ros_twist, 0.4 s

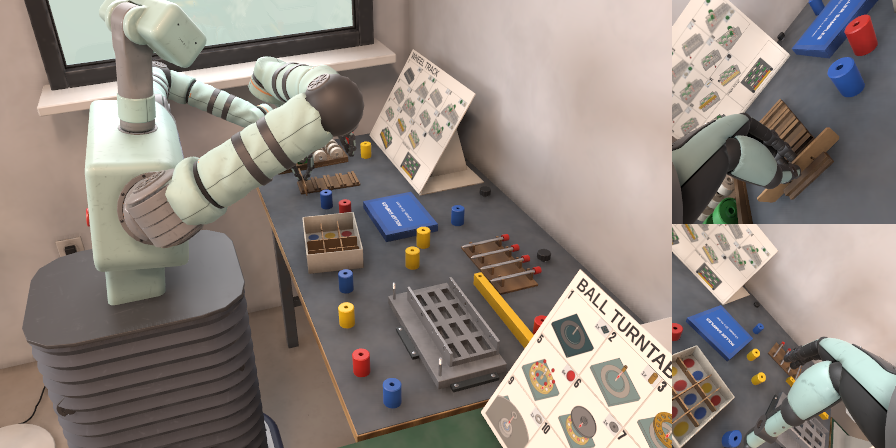R 404 24 1071, 0 0 -100, 100 0 0, 81, tips 13 -10 103, 18 89 104, 3 90 105. L 432 427 818, 0 0 -100, -100 8 0, 1, tips 12 -32 105, 17 -47 105, 4 -45 106. Base. Camera 111 -1150 1648, 21 82 -53, 96 -29 -6

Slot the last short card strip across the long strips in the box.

right_twist: {linear: {x: 0.000, y: 0.000, z: 0.000}, angular: {x: 0.00, y: 0.00, z: 0.00}}
right_gripper: {position: 0.081}
right_thumb: {thumb_x: 0.000, thumb_y: 0.000, thumb_z: 0.000}
right_index: {index_x: 0.000, index_y: 0.000, index_z: 0.000}
right_middle: {middle_x: 0.000, middle_y: 0.000, middle_z: 0.000}
left_twist: {linear: {x: 0.001, y: 0.001, z: 0.025}, angular: {x: 0.00, y: 0.00, z: 0.00}}
left_gripper: {position: 0.000}
left_thumb: {thumb_x: 0.002, thumb_y: -0.010, thumb_z: -0.005}
left_index: {index_x: 0.000, index_y: 0.006, index_z: -0.003}
left_middle: {middle_x: 0.000, middle_y: 0.002, middle_z: -0.003}
cmd_vel: {linear: {x: 0.000, y: 0.000}, angular: {z: 0.000}}
